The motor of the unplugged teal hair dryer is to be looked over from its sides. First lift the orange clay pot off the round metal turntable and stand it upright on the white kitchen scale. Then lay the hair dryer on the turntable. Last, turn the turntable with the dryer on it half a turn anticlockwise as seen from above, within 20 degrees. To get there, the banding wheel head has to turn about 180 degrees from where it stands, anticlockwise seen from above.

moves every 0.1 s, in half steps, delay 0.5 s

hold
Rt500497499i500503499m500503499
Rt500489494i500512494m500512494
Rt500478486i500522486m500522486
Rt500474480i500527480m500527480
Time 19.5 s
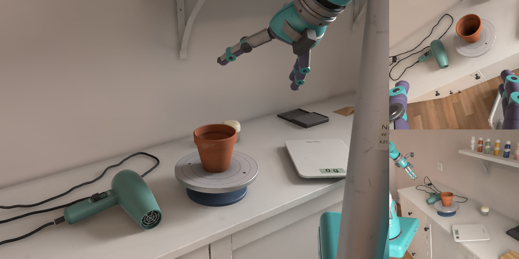C522 R519535396459573555591535521106t500437622i510562623m490562623e608493363

Rt500479482i500522482m500522482
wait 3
R499502502i500500501m500500501
R497508516500496496500t500509508i500490508m500490508
R493516534502490492500t500512510i500487510m500487510
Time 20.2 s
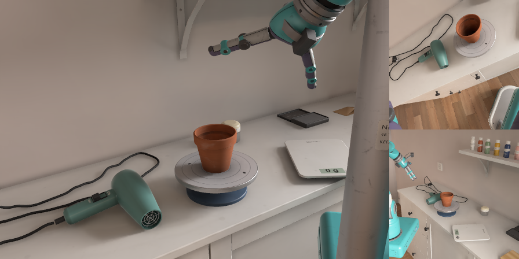C522 R519535396459573555591535521106t500410604i510590605m490590605e608493363

R487528556501484487500i500487509m500487509
R484538572503480484500i500488509m500488509
R482546586504476482500i500489508m500489508
R479550592502474481500t500502501i500495504m500495504
R479550596502472481500t500509506i500495503m500495503
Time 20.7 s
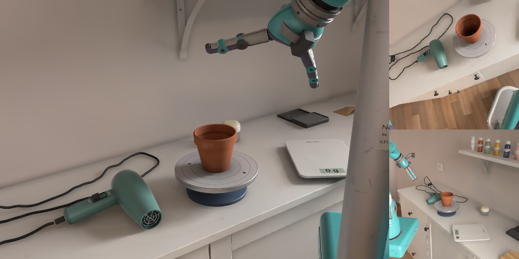C522 R518537399460574554592532524106t500416609i510584609m490584609e606493362

R479550596502472481500t500504503i500495502m500495502
R480550595504472482500t500518509i500481507m500481507
R478550594504472482500t500504503i500499501m500499501
R479546587503472484500
R482540577501476487500t500498500i500508497m500508497
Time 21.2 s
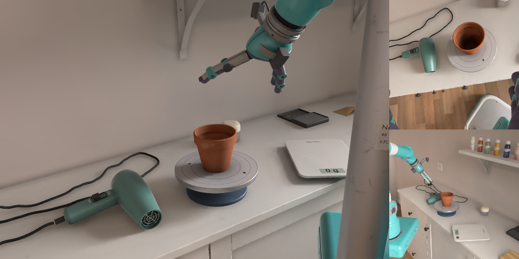C522 R513549422462580546588517544106t500421613i510572618m490572618e591491363

R487530556502482490500t500499500
R492520536503488495500
R497510516
R499502506
hold
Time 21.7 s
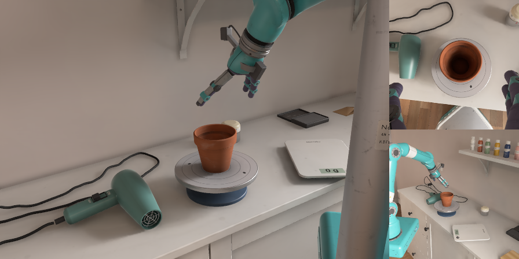C522 R508561445464585538576503565106t500429618i510568620m490568620e573494379

hold
R498516499501498498500
R495534502
R489554504
R487568505t500505502i500496502m500496502
R487572505t500511505i500494503m500494503
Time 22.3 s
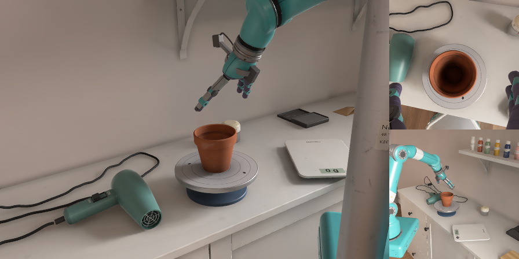C522 R507564450464586537572500569106t500429618i510569619m490569619e571496384

R489564506499498502500t500504502i500496502m500496502
R491550505t500510504i500493503m500493503
R495534506500500500500t500520506i500485505m500485505
R496518503t500529506i500478506m500478506
Rt500492497i500504498m500504498
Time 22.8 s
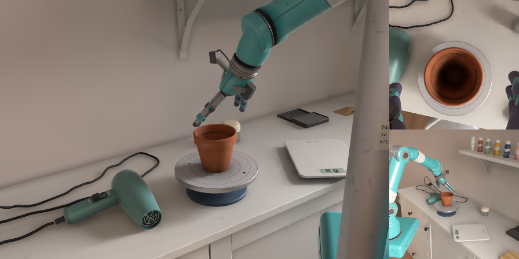C522 R504577451465586537572500570106t500431619i510568620m490568620e565499389

Rt500485495i500509497m500509497
Rt500495498i500501499m500501499
Rt500515503i500487503m500487503
Rt500532505i500475505m500475505
Rt500502499i500496500m500496500
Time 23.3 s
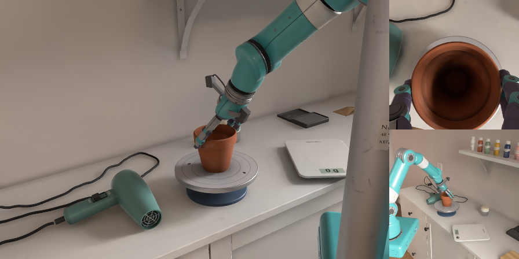C522 R503586452464586537571500570095t500448626i510557625m490557625e562502392

Rt500501500i500496501m500497501
Rt500514502i500486503m500487503
Rt500529502i500477503m500478503
Rt500530502i500477503m500477503
Rt500530500i500475502m500476501
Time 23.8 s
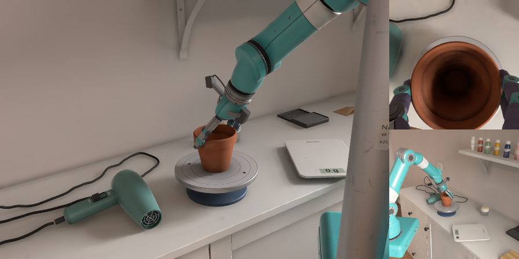C522 R503587452464586537571500570094t500447625i510556624m490555625e562502392

R502498501m500475501
R502496501
R500490500
R500482500
R501470498
R501462498
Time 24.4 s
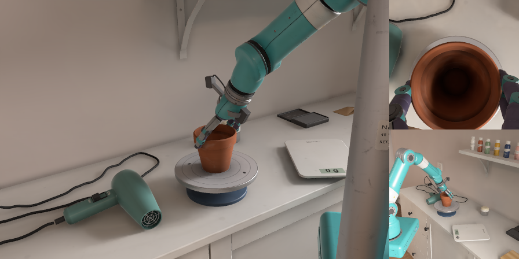C522 R503587452464586537571500570092t500448624i510555624m490554624e562502392

R501460498
R500468500
R500480500
hold
hold
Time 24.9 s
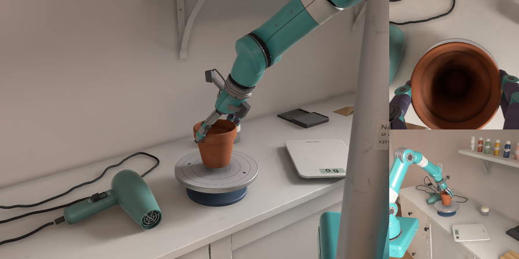C522 R503581452464586537571500570092t500448624i510555624m490554624e563501390

hold
R516498508500504500500
R534500516498508499500
R556500526498514499500
R573500534498520499500
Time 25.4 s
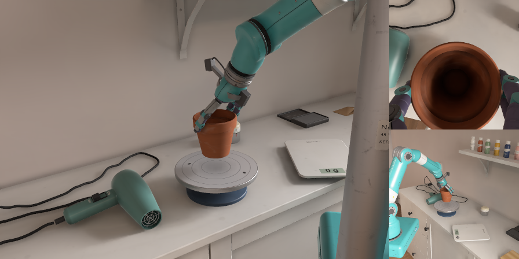C522 R503577452464586537571500570092t500448624i510555624m490554624e565500389

R585502540499522497500
R594502544499524497500
R596502545498526499500
R594500544498526499500
R594502544499524497500
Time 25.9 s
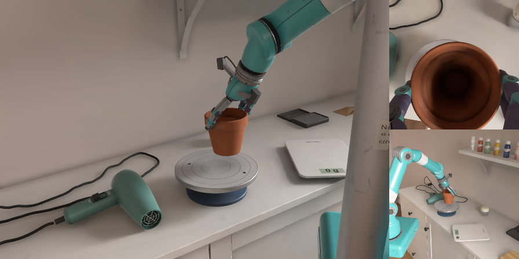C522 R513578457468587539578501563092t500448624i510555624m490554624e569499390

R596502545501524498500
R596502545503526499500
R596502545503526499500
R594504544503526499500
R592508543503524499500
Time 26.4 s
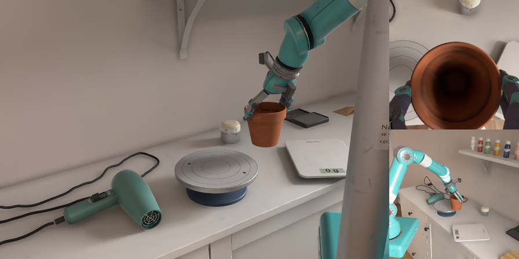C522 R539579470478588543590501544092t500448624i510555624m490554624e576498393

R583520539503522499500
R571538533503520499500
R547554522503514499500
R525562512
R512554503
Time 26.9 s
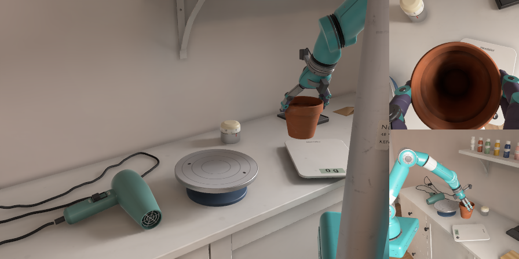C522 R564580482489587548598500522092t500448624i510555624m490554624e583499398

R504540500500502500500
R501526498
R500518500t500522501i500482502m500481502
R500508500t500507501i500494501m500494501
Rt500499500i500501500m500501500
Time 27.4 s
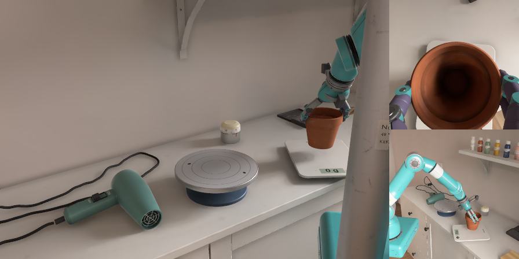C522 R576594487494586550599500512092t500448624i510555624m490554624e585505407

Rt500498500i500502500m500502500
Rt500497501i500503501m500503501
Rt500497501i500504501m500504501
Rt500491499i500506499m500506499
Rt500490497
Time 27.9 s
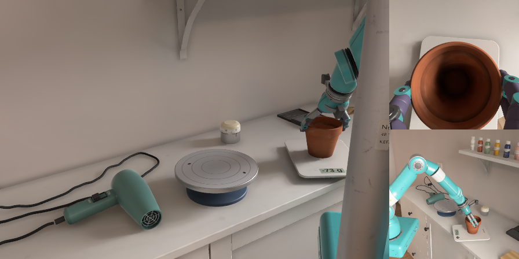C522 R576598487494586551599500511095t500447623i510556624m490555624e585506409

Rm500503498
Rt500497499m500502499
hold
hold
R501482494t500498499i500503498m500503498
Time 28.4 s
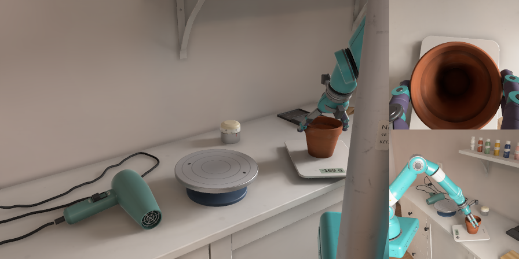C522 R576598487494586550599500511106t500437623i510563623m490562624e585506409

R501462487
R497436479501496498500
R489422471500490496500
R470434464497472488500m500501500
R451456459493456481500t500507502i500496502m500498502
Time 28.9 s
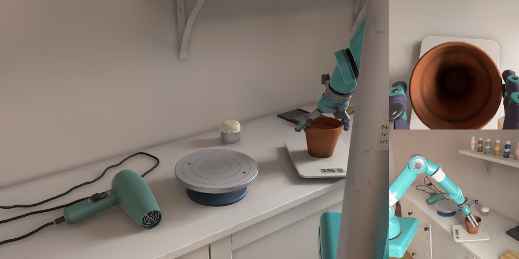C522 R576597487494586550599500511106t500434621i510564623m490564622e585506408

R438482462492448479500t500516502i500488502m500490502
R435498465495444478500t500514502m500488502
R435504465497444479500i500489501m500489501
R435504465496444480500t500501499
R435506465495442482500t500499500i500495500m500495500
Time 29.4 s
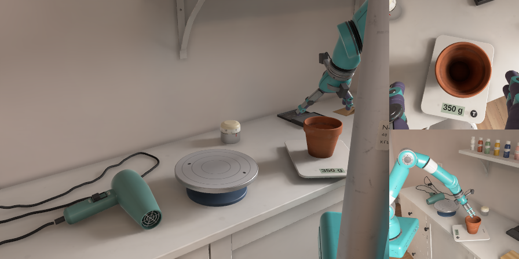C522 R570581478492587548595492530106t500433621i510566621m490567621e584498395

R435506465497442483500t500499500m500496500
R435506465499442484500t500501500
R435504465498442486500t500503500m500498500
R435506465497442488500i500497500m500497500
R434506467499440488500t500512501i500489501m500489501
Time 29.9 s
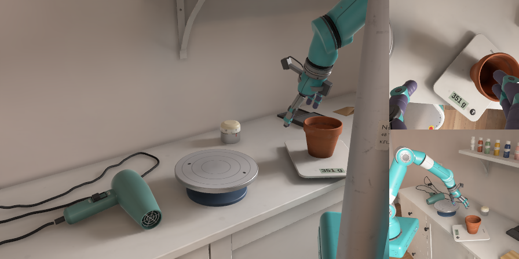C522 R552582469487591539564478574093t500446622i510552623m490553623e579497393

R434506467501440489500t500503501i500496501m500496501
R435504465501440489500t500500499i500502500m500502500
R435504465502440490500t500496499
R436506466503440493500
R436506466503440495500
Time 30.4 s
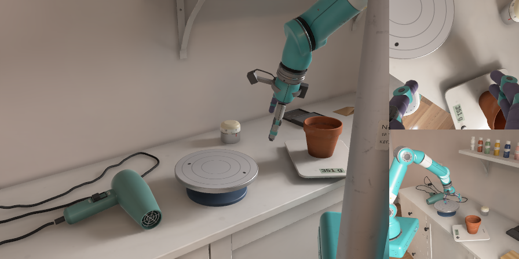C522 R534583459482594529513473595084t500450623i510548623m490548623e573498392

R436506466503440495500
R434504467504440495500
R435506465505440498500
R436506466507440499500
R436506466507440499500
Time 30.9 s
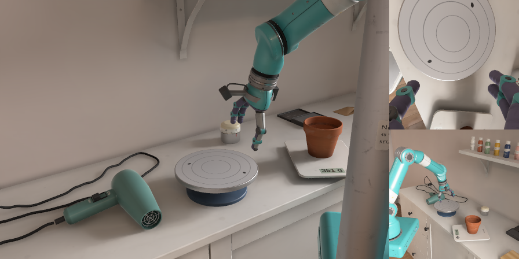C522 R517585449476595520458472586085t500450622i510549623m490549623e567500393

R435504465506440501500
R435506465507440503500
R435506465509440504500
R435504465509442504500
R436504468509442504500
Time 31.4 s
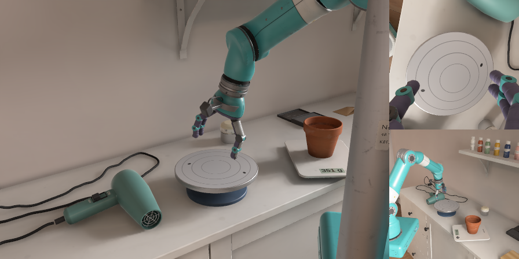C522 R499586440471595510418470549085t500450622i510549623m490549623e559504393

R436506466510440507500
R436506466511442510500
R440506468511446510500
R452504475508456506500
R466502484506470505500
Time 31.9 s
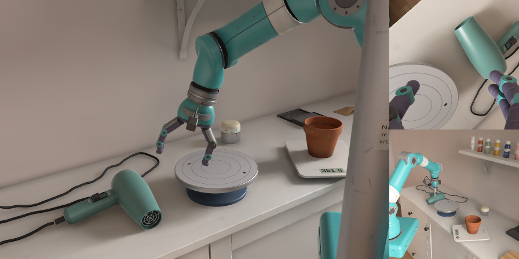C522 R481587430466594500406466497085t500450622i510549623m490549623e550510394

R483502490503484504500
hold
hold
hold
hold
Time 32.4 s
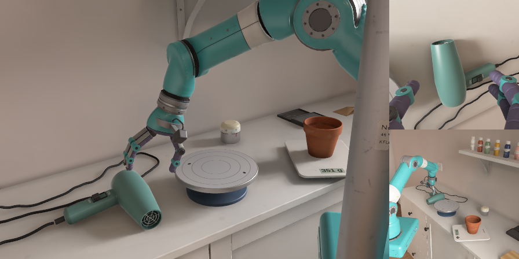C522 R467589423462592492419463455085t500450622i510549623m490550623e542517394

R495510506
R487526514
R477544520500502500500
R473554525t500504500i500496500m500496500
R472562527t500513501i500492501m500491501
R474564528502502501500t500503500i500497500m500497500
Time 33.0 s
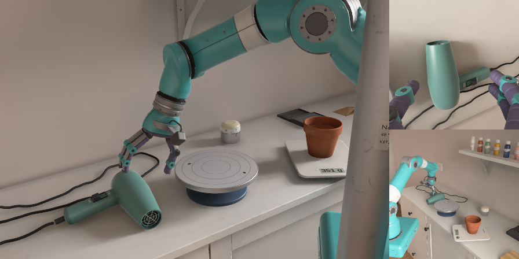C522 R466589422462592492420463453085t500450622i510549623m490550623e541518394

R478560523t500513500i500490501m500490501
R484554519t500527496i500479499m500479499
R491542514t500501500i500497500m500497500
R493530510t500488499i500501499m500501499
R497528505t500493500i500496499m500493499
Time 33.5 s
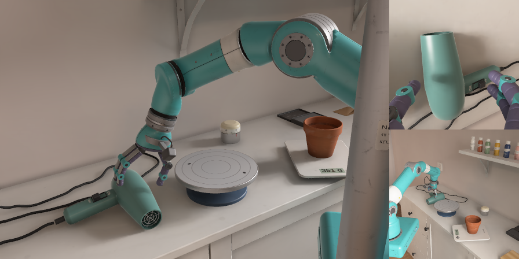C522 R460603428462592492420463453075t500456623i510545624m490545624e534532400

R498524504t500499500m500491500
R501516503t500505500
Rt500507500i500493500m500492500
R503498499500500500500t500507500i500493500m500492500
Rt500507500m500491500
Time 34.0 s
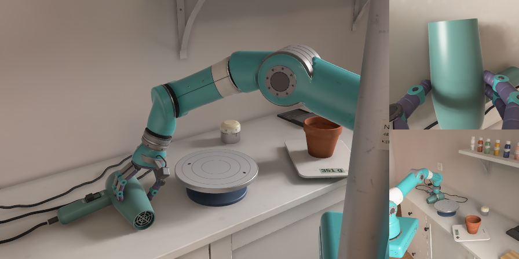C522 R457612432460592493420462454070t500459623i510542623m490544623e531541402

Rt500509499i500494499m500490499
Rt500511499i500492499m500489499
R500500500t500512499m500488499
Rt500513499i500491499m500487499
Rt500514498i500490498m500486498
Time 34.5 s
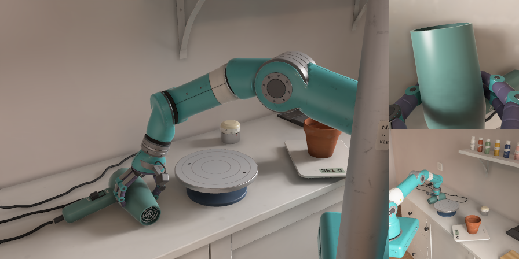C522 R457615432461592493420462454058t500462623i510532623m490536623e531542402

Rt500515498i500489499m500485498
Rt500516498
Rt500517498i500488499m500484498
hold
Rt500519497i500486498m500482498
hold
Rt500521496i500485497m500481497
R500498500
R500496500t500523495i500484496m500480496
R500494500
R500494500t500524495i500483496m500478496
R500490500t500525495i500482496
R500486500t500526494i500481496m500477495
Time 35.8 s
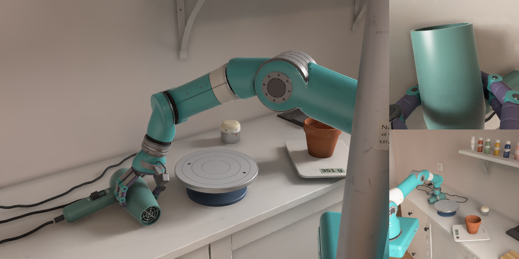C522 R457615432461592493420462454055t500463622i510531623m490534623e531542403

R503476499
R503464499t500528493i500480495m500476494
R502448501
R500438500t500529493i500479495m500474494
R500434500t500530493i500478495m500473494
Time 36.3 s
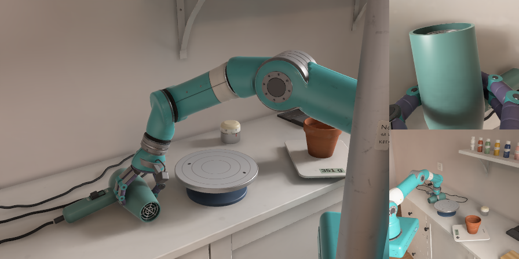C522 R456614433461592492420463454055t500463622i510531623m490534623e531541402

R500438500t500531491i500477494m500473493
R500450500
R500462500t500533491i500476494m500471493
R500478500
Rt500534490i500475493m500470492
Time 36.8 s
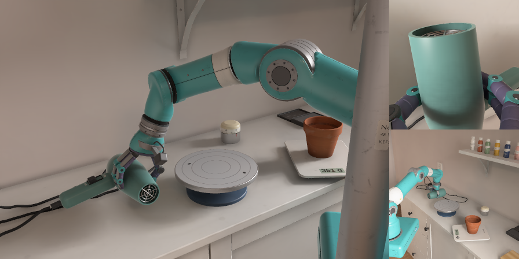C522 R457600432462592493420463454055t500464622i510530623m490534623e533536401

hold
Rt500536489i500473492m500468491
R504496502
R517496506499510502500t500537488i500472492m500467490
R537496511499520502500t500538487i500471491
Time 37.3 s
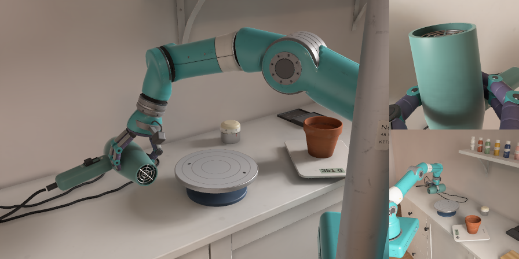C522 R457593432462592493420463454054t500464622i510530623m490534623e533534401

R557496515502532501500t500539486m500466489
R571496518502540501500
R575498519500544500500t500540485i500469490m500465488
R575498519500548500500
R569498517500548500500t500541484i500468489m500463487
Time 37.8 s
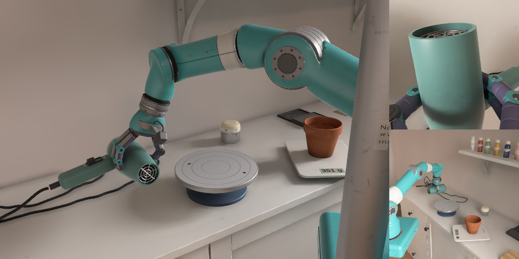C522 R460593434461592495417462460054t500464622i510530623m490534623e536529400

R566498515500548500500
R559498514500548500500t500543483i500467489m500462487
R553498514502548501500
R548496511502548501500
R544496510500550500500
